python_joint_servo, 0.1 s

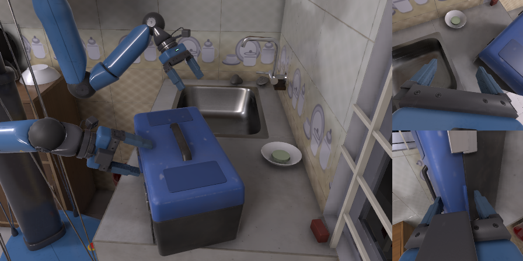R joints -35 13 89 36 -49 50, 521 212 151, 38 80 -46, -19 -42 -89, 77. L joints 67 0 132 29 -102 139, 331 533 219, 60 20 -77, 23 -97 -8, 94. Torso joints 744. Camera 1089 -86 616, -65 55 -52, 65 76 0
right.servo_j([-0.609, 0.226, 1.556, 0.623, -0.855, 0.864])
right.gripper.move(0.077)
left.servo_j([1.163, -0.002, 2.306, 0.504, -1.772, 2.419])
left.gripper.move(0.094)
torso.move(0.744)

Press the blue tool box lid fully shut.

right.servo_j([-0.605, 0.220, 1.590, 0.609, -0.889, 0.888])
right.gripper.move(0.086)
left.servo_j([1.163, -0.002, 2.308, 0.504, -1.774, 2.421])
